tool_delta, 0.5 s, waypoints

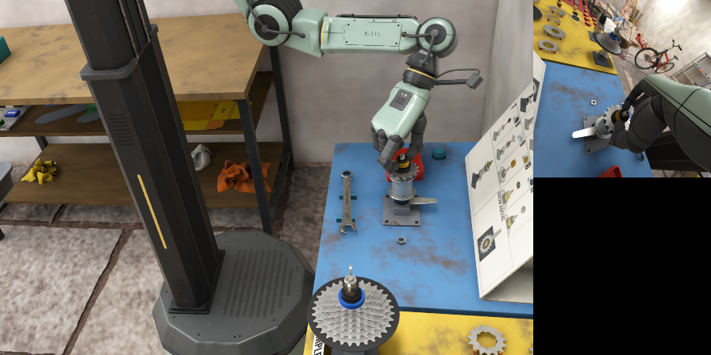R 176 729 905, -3 100 -2, -76 -4 -65, 14, tips 23 32 129, 23 78 131, 8 54 75, -14 52 68. Base. Camera 1679, -9 62 78, 99 14 0

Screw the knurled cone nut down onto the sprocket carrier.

R502502500500504415503t499498500i500504500m500501510r500497509 B500500500
